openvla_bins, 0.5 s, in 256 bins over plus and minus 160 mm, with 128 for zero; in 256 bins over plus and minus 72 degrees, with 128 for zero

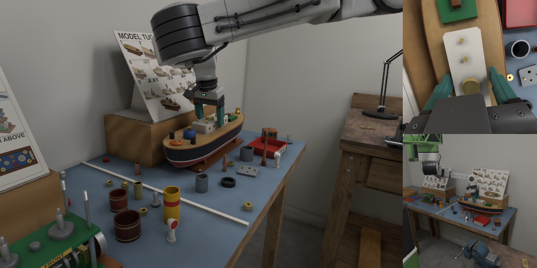R 32 -47 922, 10 85 52, 86 19 -48, 70. Base. Camera 376, 3 -95 -32

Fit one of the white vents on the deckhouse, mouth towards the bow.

165 89 99 118 130 135 170 128 128 128
